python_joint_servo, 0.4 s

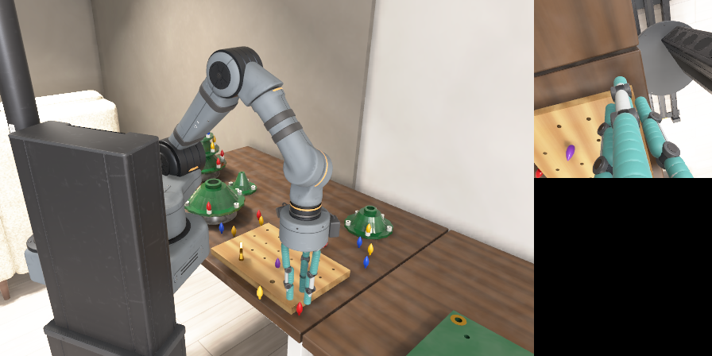R joints -11 116 32 108 -12 46 -28, 122 -316 61, 0 0 -100, -100 -2 0, 30. Torso joints 733. Base. Camera -592 -502 664, 85 32 -41, 36 -93 1
arm.servo_j([-0.185, 2.016, 0.564, 1.889, -0.208, 0.805, -0.494])
arm.gripper.move(0.030)
torso.move(0.733)
base.move(0.000, 0.000, 0.000)

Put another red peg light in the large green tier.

arm.servo_j([-0.168, 2.010, 0.584, 1.867, -0.211, 0.798, -0.507])
